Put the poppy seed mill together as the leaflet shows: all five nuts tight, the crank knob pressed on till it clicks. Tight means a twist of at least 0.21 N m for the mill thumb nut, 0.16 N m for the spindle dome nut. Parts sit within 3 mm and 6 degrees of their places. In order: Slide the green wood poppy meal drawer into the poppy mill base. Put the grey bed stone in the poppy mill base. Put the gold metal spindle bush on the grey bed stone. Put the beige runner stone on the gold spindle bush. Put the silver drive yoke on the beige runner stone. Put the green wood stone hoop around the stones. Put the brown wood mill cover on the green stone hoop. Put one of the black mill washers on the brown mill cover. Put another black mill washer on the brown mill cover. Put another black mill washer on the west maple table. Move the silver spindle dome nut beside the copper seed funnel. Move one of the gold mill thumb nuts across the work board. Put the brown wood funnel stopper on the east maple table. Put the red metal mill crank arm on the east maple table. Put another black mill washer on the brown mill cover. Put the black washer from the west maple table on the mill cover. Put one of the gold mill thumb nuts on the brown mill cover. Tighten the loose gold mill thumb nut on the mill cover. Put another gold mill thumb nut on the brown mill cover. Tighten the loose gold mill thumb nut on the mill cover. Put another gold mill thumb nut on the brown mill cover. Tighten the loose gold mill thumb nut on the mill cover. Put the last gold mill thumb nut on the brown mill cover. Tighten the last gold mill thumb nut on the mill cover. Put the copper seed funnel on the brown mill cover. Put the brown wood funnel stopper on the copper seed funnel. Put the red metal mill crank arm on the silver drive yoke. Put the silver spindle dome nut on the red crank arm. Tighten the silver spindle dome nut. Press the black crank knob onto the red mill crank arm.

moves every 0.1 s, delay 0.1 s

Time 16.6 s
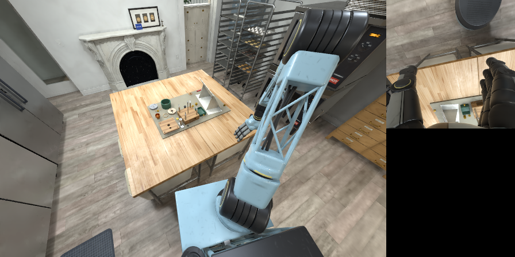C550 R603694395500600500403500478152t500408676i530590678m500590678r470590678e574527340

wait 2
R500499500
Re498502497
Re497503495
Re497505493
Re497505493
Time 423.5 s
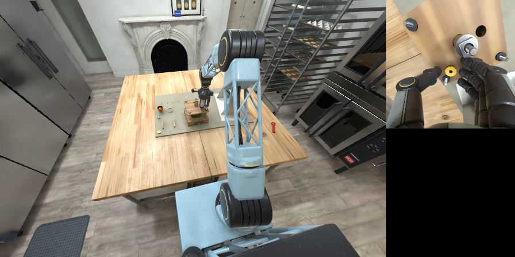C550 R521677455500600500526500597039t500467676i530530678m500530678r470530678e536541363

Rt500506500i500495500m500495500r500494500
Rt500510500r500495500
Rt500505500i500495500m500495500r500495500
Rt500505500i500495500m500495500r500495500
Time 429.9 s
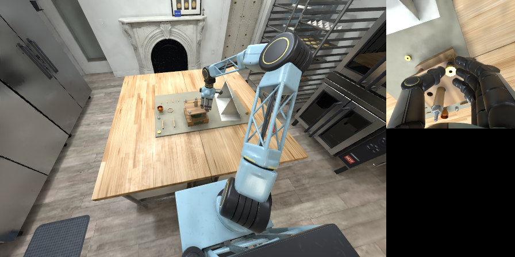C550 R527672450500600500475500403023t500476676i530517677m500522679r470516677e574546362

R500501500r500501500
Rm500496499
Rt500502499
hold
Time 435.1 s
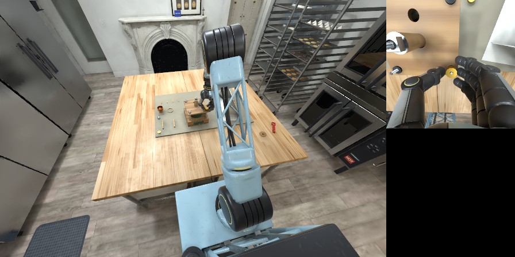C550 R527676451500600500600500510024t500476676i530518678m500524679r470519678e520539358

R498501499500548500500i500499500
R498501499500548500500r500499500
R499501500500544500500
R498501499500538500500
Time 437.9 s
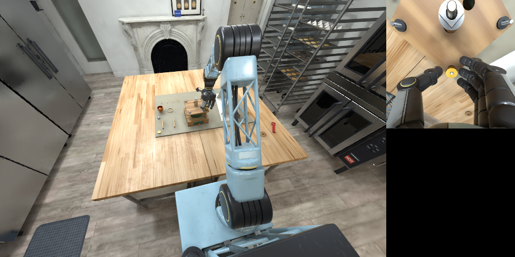C550 R527676450500600500549500587037t500469676i530528678m500529678r470528678e532537359

R501500500500452501500
R501500500500451501500
R501500500500451500500
R500500500500451500500
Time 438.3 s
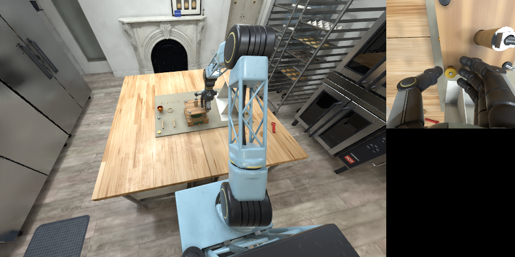C550 R527676450500600500479500598037t500469676i530528678m500529678r470528678e541538360

R500500500500452500500
R501500500500452500500
R501500500500451500500
R501500500500451500500
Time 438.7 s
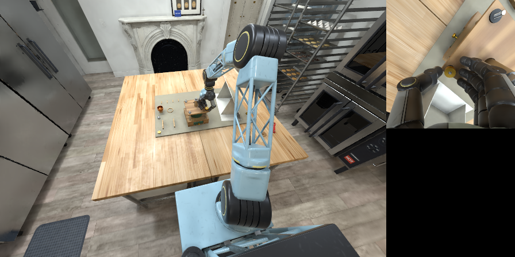C550 R527676450500600500419500559037t500469676i530528678m500529678r470528678e550539360

R500500500500452501500
R500500500500452501500
R500499500500451500500
R500500500500451500500
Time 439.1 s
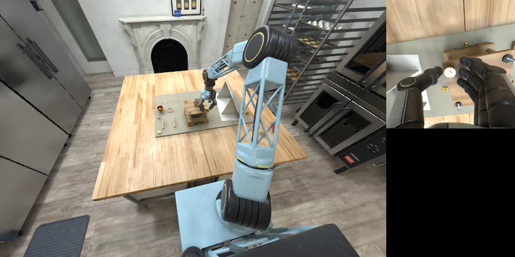C550 R527676450500600500400500491037t500469676i530528678m500529678r470528678e559541361

R500500500500451500500e525510503
R501500500500451500500
R501500500500452500500
R499500501501458501500
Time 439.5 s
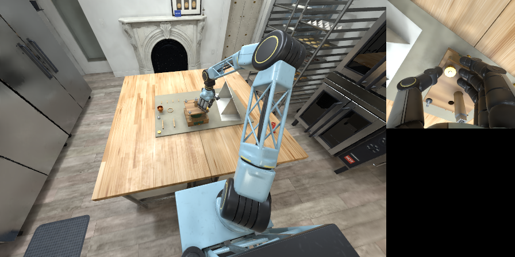C550 R527676450500600500432500427037t500469676i530528678m500529678r470528678e569545363

R499500500500467501500
R501500500500481500500
R500500500500493500500
hold
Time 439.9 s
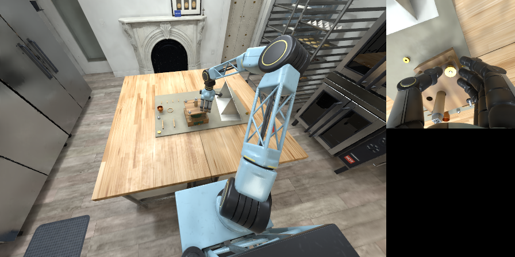C550 R527676451500600500474500403037t500469676i530528678m500529678r470528678e575548364

hold
Rt500501500i500499500m500498500r500498500
Rt500504500i500496500m500495500r500494500
R500500500500501500500t500505500m500495500
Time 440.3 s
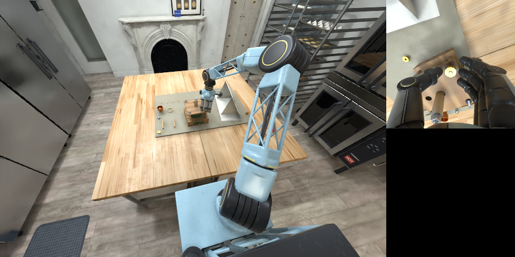C550 R527676450500600500475500403036t500469676i530528678m500529678r470528678e575548364

Ri500496500m500495500r500494500
R500500500500502500500t500504500i500496500m500495500
R500500500500504500500t500504500i500496500m500496500
R500500500500508500500t500501500i500501500m500499500
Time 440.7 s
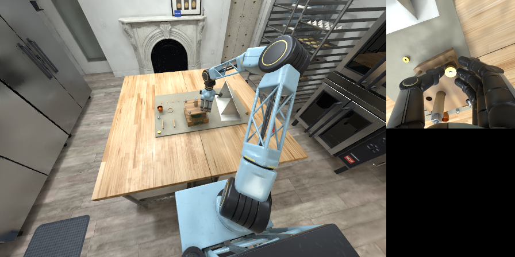C550 R527676450500600500474500404026t500474676i530524678m500523678r470521678e575548364

R500500500500512500500t500504499i500499500m500497499r500497499
R499500500500519500500t500508497i500497499m500495498r500495498
R499499500500527500500t500510497m500494498r500494498
R499499500500536500500t500511497i500495499m500493498r500495499
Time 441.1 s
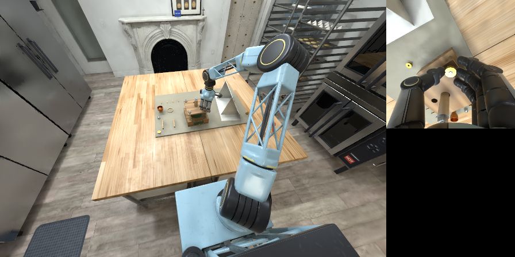C550 R527676450500600500457500410023t500476676i530522678m500522678r470518678e572547363

R499500499500543500500t500510497m500492498
R499499499500547500500r500498500
R499499499500548500500t500508497
R498500499500548500500t500506498i500501500m500493498r500501500
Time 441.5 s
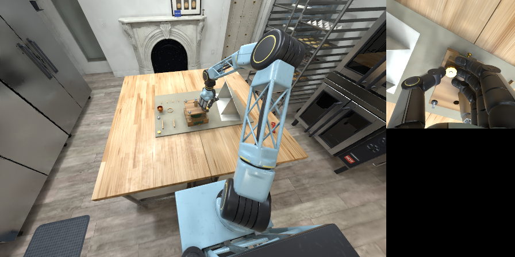C550 R527676451500600500413500450022t500478675i530517677m500523678r470513677e565543362

R498499499499548500500t500505498m500494498
R498500499499548500500t500505499i500502501
R498500500500548500500t500505499r500501501
R498499499500548499500t500506498e480495498
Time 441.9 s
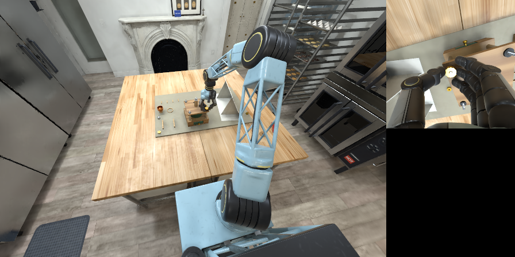C550 R527676450500600500402500519022t500477676i530518677m500522678r470514677e556540361

R499500499500549500500
R499500500500550500500t500506498m500495499
R498500500499550500500t500505499
R498500500499550500500
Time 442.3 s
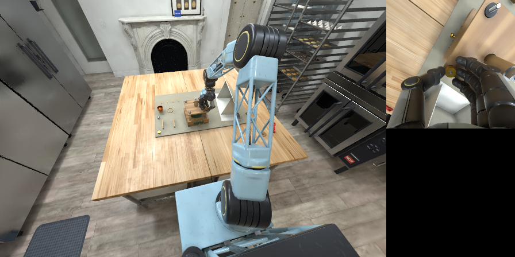C550 R527676450500600500439500580022t500476676i530519678m500522678r470515677e547538360

R498500500500550500500t500504499i500501500m500496499r500501500
R499500499500550500500
R499500500500550500500t500502499m500497499
R499500500500550500500i500501500r500501500
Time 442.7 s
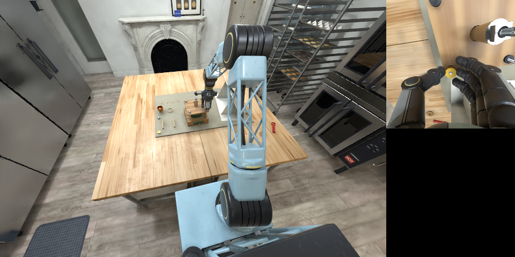C550 R527676450500600500509500600023t500477676i530520678m500523679r470515677e538537359

R499500500500550500500
R499501500499550500500t500503499m500495499
R499501500499550499500t500504499i500499500m500493499r500499500
R499500499500550499500t500505498m500492498
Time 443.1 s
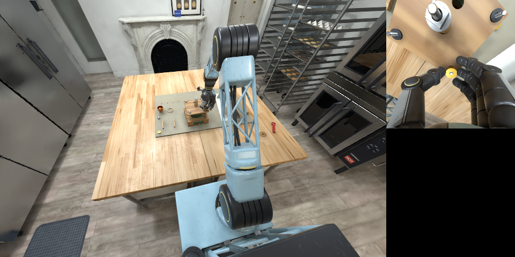C550 R527676450499600500574500567024t500477676i530520678m500524679r470516678e528538359

R499500499500550500500
R499501499500550500500t500504499m500493498
R500501499499550500500t500502500m500493498
R499501498499549500500
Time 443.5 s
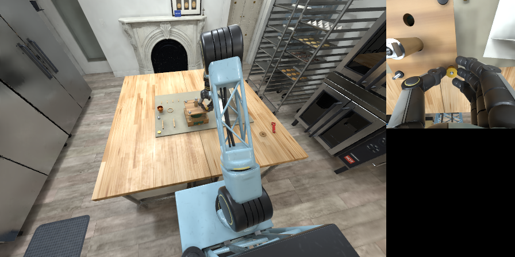C550 R527676451500600500600500499023t500478675i530519678m500524679r470515677e518539358

R499501499500549500500t500501500i500501500m500494498r500501500
R499501499500547500500
R498501499500540500500t500500499
R498501499500530500500t500499500i500501500m500495499r500501500
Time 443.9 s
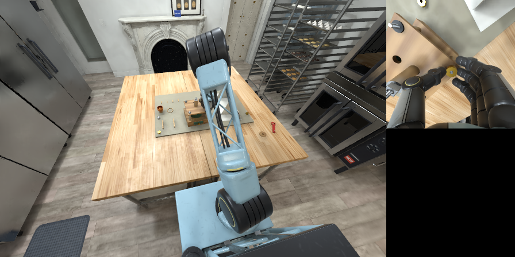C550 R527676451500600500575501433023t500478676i530520678m500524679r470516678e509542358

R499501500500517500500
Rt500502500i500499500m500493498r500499500
Rt500505499m500492498
R499500500i500498499r500498499
